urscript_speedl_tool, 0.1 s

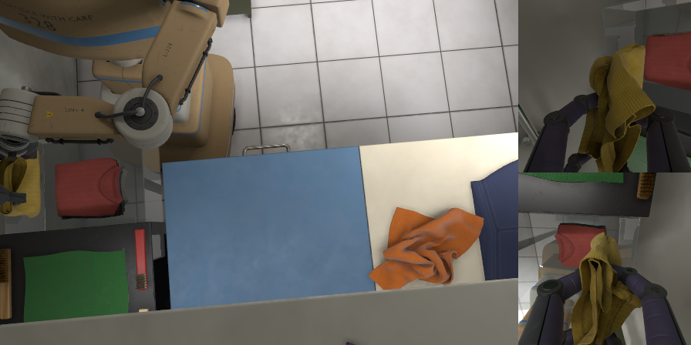R -550 942 52, -10 99 -6, -99 -10 -9, 3, tips 0 -11 145, 0 9 145. L -560 943 152, -55 82 -14, 83 56 2, 2, tips 0 12 144, 0 -7 144. Base. Camera 1972, 0 99 12, 100 0 0

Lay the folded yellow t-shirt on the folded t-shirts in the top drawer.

speedl(in_tool([-0.017, 0.018, 0.122, -0.07, -0.02, 0.00]), a=5) # right
rq_move(255) # right
set_thumb([0.000, 0.000, 0.000]) # right
set_index([0.000, 0.000, 0.000]) # right
speedl(in_tool([0.022, 0.036, 0.108, 0.00, 0.00, 0.00]), a=5) # left
rq_move(255) # left
set_thumb([0.000, 0.000, 0.000]) # left
set_index([0.000, 0.000, 0.000]) # left
set_base([0.000, 0.000, 0.00])
